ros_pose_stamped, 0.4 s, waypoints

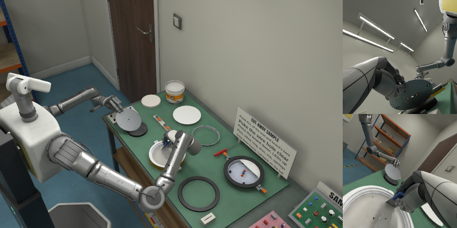R 585 -313 83, 7 43 -90, 18 88 44, 3, tips 17 41 134, 26 60 135, 8 60 135, -11 46 60. L 581 71 99, 8 -95 -29, -3 29 -96, 0, tips 17 -40 133, 26 -52 135, 7 -52 134, -11 -47 60. Base. Camera -311 -1176 1402, 55 51 -66, 68 -73 0
right_pose: {position: {x: 0.5846, y: -0.3128, z: 0.0829}, orientation: {x: 0.094, y: 0.970, z: 0.226, w: 0.014}}
right_gripper: {position: 0.0026}
right_thumb: {thumb_x: 0.0170, thumb_y: 0.0412, thumb_z: 0.1337}
right_index: {index_x: 0.0261, index_y: 0.0597, index_z: 0.1353}
right_middle: {middle_x: 0.0079, middle_y: 0.0604, middle_z: 0.1345}
right_ring: {ring_x: -0.0107, ring_y: 0.0464, ring_z: 0.0600}
left_pose: {position: {x: 0.5814, y: 0.0707, z: 0.0992}, orientation: {x: -0.035, y: 0.803, z: -0.594, w: 0.023}}
left_gripper: {position: 0.0000}
left_thumb: {thumb_x: 0.0170, thumb_y: -0.0404, thumb_z: 0.1332}
left_index: {index_x: 0.0257, index_y: -0.0522, index_z: 0.1349}
left_middle: {middle_x: 0.0066, middle_y: -0.0520, middle_z: 0.1343}
left_ring: {ring_x: -0.0107, ring_y: -0.0470, ring_z: 0.0601}
base: {forward: 0.0000, left: 0.0000, turn_left: 0.000}

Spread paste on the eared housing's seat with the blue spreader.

right_pose: {position: {x: 0.5840, y: -0.3159, z: 0.0817}, orientation: {x: 0.095, y: 0.970, z: 0.226, w: 0.015}}
right_gripper: {position: 0.0000}
right_thumb: {thumb_x: 0.0191, thumb_y: 0.0873, thumb_z: 0.1057}
right_index: {index_x: 0.0192, index_y: 0.0326, index_z: 0.1206}
right_middle: {middle_x: 0.0048, middle_y: 0.0387, middle_z: 0.1219}
right_ring: {ring_x: -0.0107, ring_y: 0.0462, ring_z: 0.0603}
left_pose: {position: {x: 0.5814, y: 0.0704, z: 0.0993}, orientation: {x: -0.035, y: 0.803, z: -0.594, w: 0.023}}
left_thumb: {thumb_x: 0.0150, thumb_y: -0.0855, thumb_z: 0.1062}
left_index: {index_x: 0.0179, index_y: -0.0311, index_z: 0.1229}
left_middle: {middle_x: 0.0044, middle_y: -0.0339, middle_z: 0.1222}
left_ring: {ring_x: -0.0107, ring_y: -0.0471, ring_z: 0.0601}
